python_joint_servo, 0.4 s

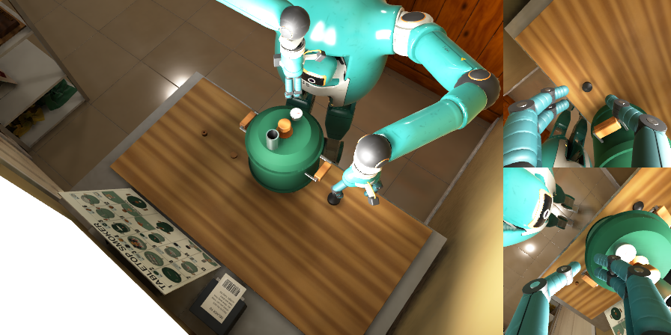R joints 147 55 -96 109 137 -84 50, 316 -45 1193, 0 -1 -100, 89 45 -1, 19, tips 0 -19 146, 12 18 146, -12 18 147. L joints 117 60 -91 81 -66 91 -14, 525 198 1101, 0 -1 -100, 52 -85 0, 53, tips 0 36 145, 12 -35 146, -12 -35 146. Torso joints 475. Base. Camera 959 131 2087, -38 -20 -90, -34 94 -6
right.servo_j([2.566, 0.953, -1.667, 1.901, 2.393, -1.462, 0.873])
right.gripper.move(0.019)
right.move_thumb(0.000, -0.019, 0.146)
right.move_index(0.012, 0.018, 0.146)
right.move_middle(-0.012, 0.018, 0.147)
left.servo_j([2.038, 1.039, -1.581, 1.411, -1.161, 1.584, -0.253])
left.gripper.move(0.053)
left.move_thumb(0.000, 0.036, 0.145)
left.move_index(0.012, -0.035, 0.146)
left.move_middle(-0.012, -0.035, 0.146)
torso.move(0.475)
base.move(0.000, 0.000, 0.000)

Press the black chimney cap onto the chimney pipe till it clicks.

right.servo_j([2.592, 0.974, -1.633, 2.034, 2.431, -1.416, 0.976])
right.move_thumb(0.000, -0.018, 0.146)
right.move_middle(-0.012, 0.017, 0.147)
left.servo_j([1.989, 1.046, -1.614, 1.564, -1.201, 1.461, 0.012])
left.gripper.move(0.054)
left.move_thumb(0.000, 0.036, 0.146)
left.move_index(0.012, -0.035, 0.147)
